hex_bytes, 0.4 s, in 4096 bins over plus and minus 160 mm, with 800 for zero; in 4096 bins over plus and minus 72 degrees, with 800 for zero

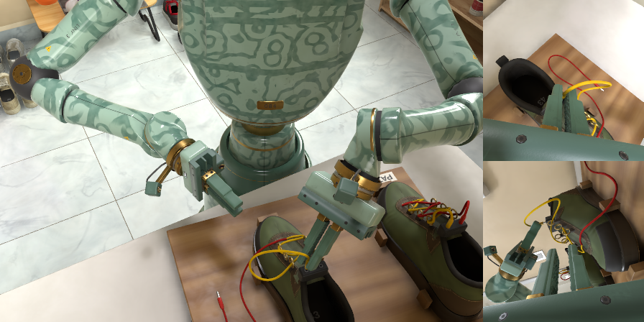R -8 727 533, 67 8 -74, -1 100 10, 14. L 105 669 393, -44 75 -50, -74 1 67, 6. Base. Camera 862, 0 75 66, 100 -1 0

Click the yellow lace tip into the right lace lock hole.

800800800800800800DF17C67F884C800800800FFF800800800
